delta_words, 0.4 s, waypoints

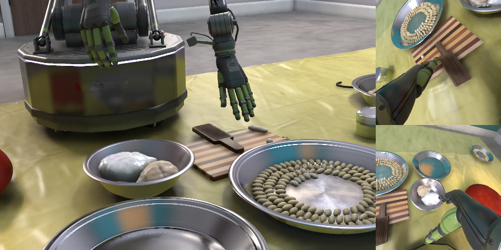R -172 198 1077, 32 93 20, -15 26 -95, 96, tips 15 -12 123, 21 106 124, 4 106 125, -13 107 122, -28 104 102. L 87 399 1263, -18 93 32, -47 -37 80, 29, tips 56 -104 75, 26 -141 101, 5 -154 102, -17 -145 98, -39 -120 88. Camera 490, -1 35 94, 100 3 0

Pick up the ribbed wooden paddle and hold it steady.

R down 10 near 1 L down 10 open 1t500500500i501497496m500501501r500500500l500498497
